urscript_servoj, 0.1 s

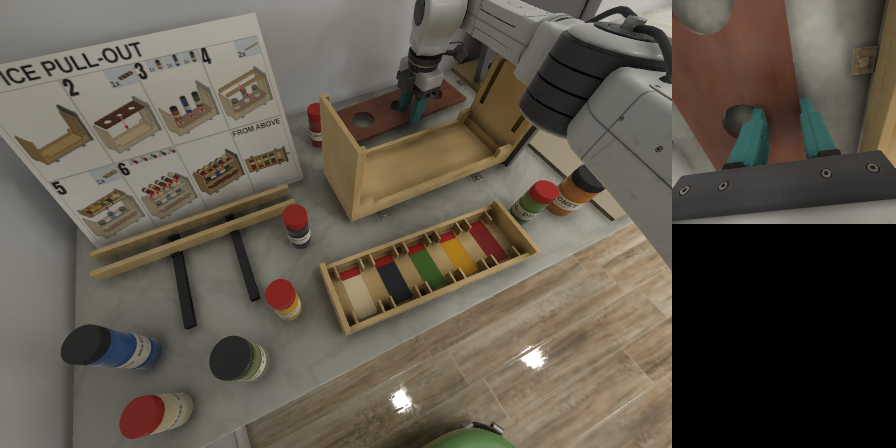R joints 36 78 -86 22 -98 81 71, 965 -239 23, 0 0 -100, -100 -8 0, 35. Torso joints 379. Base. Head -24 60. Camera 503 168 483, 46 -20 -87, -41 -91 0
servoj([0.6354, 1.3669, -1.5095, 0.3802, -1.7034, 1.4073, 1.2361])
rq_move(159)
set_torso([0.379])
set_base([0.000, 0.000, 0.0000])
set_head([-0.4177, 1.0474])

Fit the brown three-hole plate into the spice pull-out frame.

servoj([0.6758, 1.4247, -1.5014, 0.4646, -1.6849, 1.4764, 1.2750])
rq_move(189)
set_base([0.000, 0.000, 0.0001])
set_head([-0.4162, 1.0465])
